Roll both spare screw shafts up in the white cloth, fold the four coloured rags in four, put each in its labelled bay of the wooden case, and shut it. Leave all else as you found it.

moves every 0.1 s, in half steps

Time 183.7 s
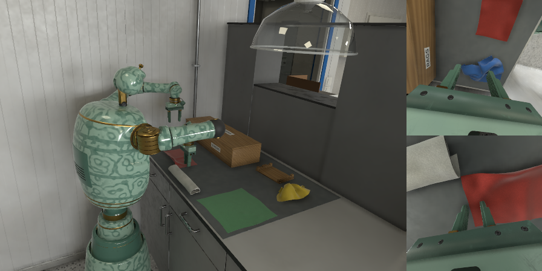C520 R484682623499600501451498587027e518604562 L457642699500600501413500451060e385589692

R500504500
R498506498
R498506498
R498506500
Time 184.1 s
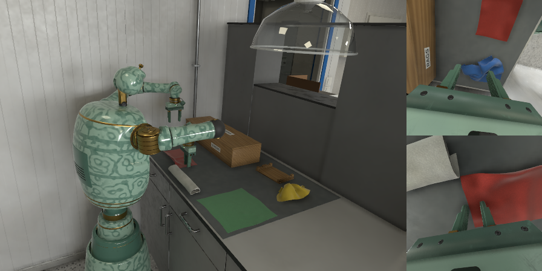C520 R484683623499600502451498587027e518605562 L457642699500600501413500451060e385589692

hold
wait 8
R500504498500500500500
hold
R498506500502500502500
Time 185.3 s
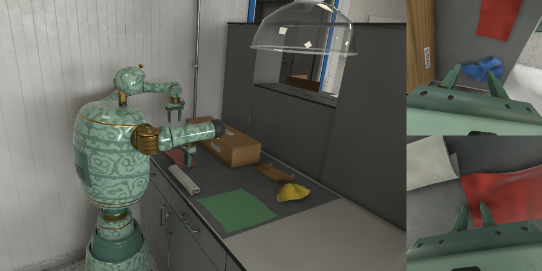C520 R484683623499600502451498587027e518605562 L457642699500600501413500451060e385589692

hold
R498504498500500500500
hold
hold
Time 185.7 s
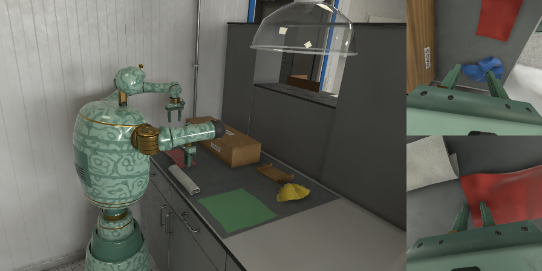C520 R484683623499600503451496587027e518605562 L457642699500600501413500451060e385589692

hold
hold
R498506500
R498506500500500502500
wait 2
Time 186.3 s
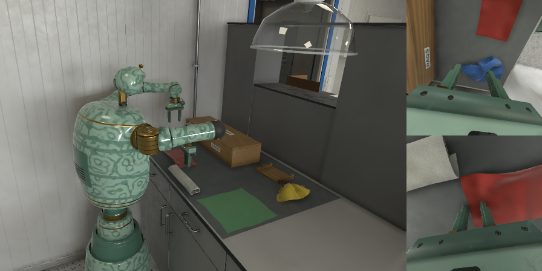C520 R484683623498600504451496587027e518605561 L457642699500600501413500451060e385589692

hold
R500504498
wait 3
R498506500500500500500
R498506500502500500500
hold
